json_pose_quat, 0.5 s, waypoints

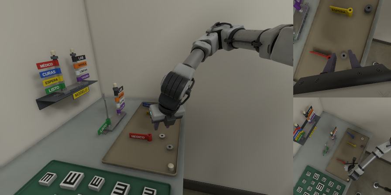R 598 133 61, 43 -19 -88, -42 -91 -1, 38. Camera 256 467 381, 73 -57 -38, -63 -78 -5
{"arm": {"position": [0.598, 0.133, 0.061], "rotation": [0.047, 0.947, -0.208, 0.239], "gripper": 0.038}}

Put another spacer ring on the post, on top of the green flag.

{"arm": {"position": [0.597, 0.132, 0.021], "rotation": [0.047, 0.948, -0.204, 0.238]}}
